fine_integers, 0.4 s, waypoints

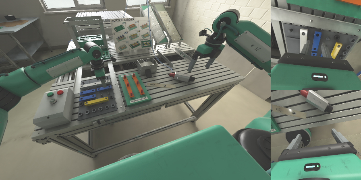R 449 -490 182, 0 -1 -100, 0 -100 1, 110. L 613 34 64, 0 -1 -100, -100 0 0, 41. Camera 130 -25 479, 65 -20 -74, -30 -95 0
44893,-49031,18180,31361,11,44,11000,61301,3438,6436,22195,-22109,82,4137

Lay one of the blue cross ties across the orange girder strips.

44914,-49067,18138,31361,13,37,11000,61023,4474,5320,22136,-22051,25,4137
